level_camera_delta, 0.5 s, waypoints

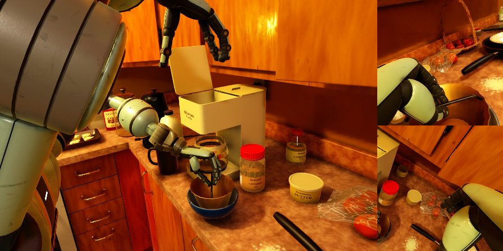R 4 39 507, 0 100 0, 92 0 39, 96, tips 15 -12 123, 21 106 124, 4 106 125, -13 107 122. L 37 431 683, 28 89 -35, -95 30 -1, 1, tips 15 -39 123, 21 -55 125, 4 -56 124, -13 -52 121. Camera 547, -3 33 94, 100 8 0

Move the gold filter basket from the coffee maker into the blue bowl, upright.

R500500500 L500510500500500500499t500496499i500503499m500500500r500500500
